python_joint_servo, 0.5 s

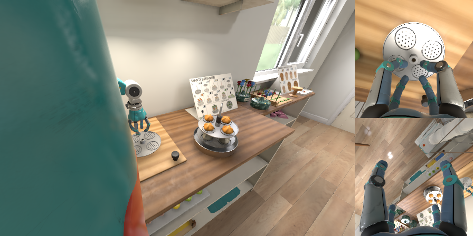R joints 92 33 -49 93 98 -115 -8, 412 -73 550, 0 0 -100, 0 100 0, 126, tips 0 -73 123, 72 0 123, 0 72 123, -72 0 123. L joints -26 63 -1 96 -118 67 58, 197 591 98, -1 0 -100, 50 87 0, 37, tips 0 25 123, 25 0 123, 0 -25 124, -25 0 124. Torso joints 655. Base. Head 60 32. Camera 121 78 472, 42 74 -53, 87 -50 0
right.servo_j([1.604, 0.568, -0.847, 1.619, 1.716, -2.003, -0.143])
right.gripper.move(0.126)
right.move_thumb(0.000, -0.073, 0.123)
right.move_index(0.072, 0.000, 0.123)
right.move_middle(0.000, 0.072, 0.123)
right.move_ring(-0.072, 0.000, 0.123)
left.servo_j([-0.458, 1.092, -0.024, 1.671, -2.067, 1.165, 1.015])
left.gripper.move(0.037)
left.move_thumb(0.000, 0.025, 0.123)
left.move_index(0.025, 0.000, 0.123)
left.move_middle(0.000, -0.025, 0.124)
left.move_ring(-0.025, 0.000, 0.124)
torso.move(0.655)
base.move(0.000, 0.000, 0.000)
head.move(1.048, 0.557)

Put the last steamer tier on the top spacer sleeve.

left.servo_j([-0.403, 1.038, -0.090, 1.591, -2.111, 1.126, 0.983])
left.gripper.move(0.043)
left.move_thumb(0.000, 0.028, 0.123)
left.move_index(0.028, 0.000, 0.123)
left.move_middle(0.000, -0.028, 0.123)
left.move_ring(-0.029, 0.000, 0.123)
head.move(1.046, 0.558)
